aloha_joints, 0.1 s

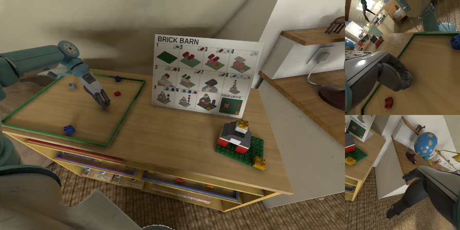R joints 19 82 27 138 78 -87 44, 455 -354 199, 0 0 -100, 100 0 0, 96, tips 15 -12 123, 21 106 124, 4 106 125. L joints 88 85 -81 67 128 -91 -111, 428 546 38, 0 0 -100, -1 100 0, 25, tips 15 -25 124, 24 -64 126, 6 -66 125. Torso joints 111. Base. Head 32 49. Camera 230 41 456, 56 35 -76, 53 -85 0
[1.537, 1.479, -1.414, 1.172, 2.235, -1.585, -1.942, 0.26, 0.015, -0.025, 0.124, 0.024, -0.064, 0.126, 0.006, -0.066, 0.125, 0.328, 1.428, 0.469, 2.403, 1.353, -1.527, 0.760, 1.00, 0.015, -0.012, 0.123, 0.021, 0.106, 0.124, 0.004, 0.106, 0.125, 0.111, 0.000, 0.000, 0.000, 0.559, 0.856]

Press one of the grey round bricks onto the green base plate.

[1.571, 1.518, -1.372, 1.311, 2.225, -1.565, -1.792, 0.10, 0.017, -0.044, 0.119, 0.023, -0.054, 0.123, 0.006, -0.058, 0.122, 0.328, 1.426, 0.470, 2.403, 1.352, -1.528, 0.759, 1.00, 0.015, -0.012, 0.123, 0.021, 0.106, 0.124, 0.004, 0.106, 0.125, 0.111, 0.000, 0.000, 0.000, 0.559, 0.856]
